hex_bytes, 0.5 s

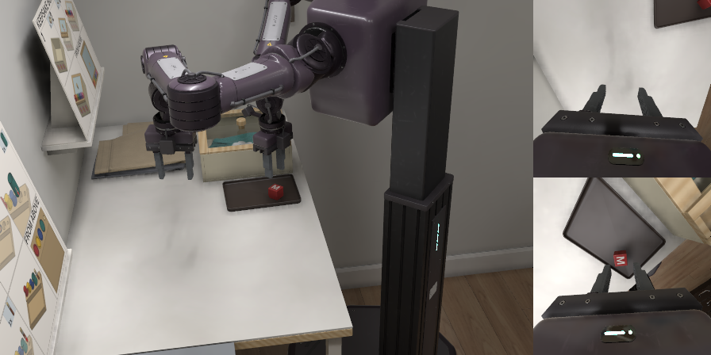R -29 1007 1685, 0 100 0, 62 0 79, 40. L -260 899 1503, 0 100 0, 99 0 -12, 58. Base. Camera 1096, -3 52 85, 100 5 0

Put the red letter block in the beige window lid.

7E67DBA227F480477FA2E800800800800800800788800800800
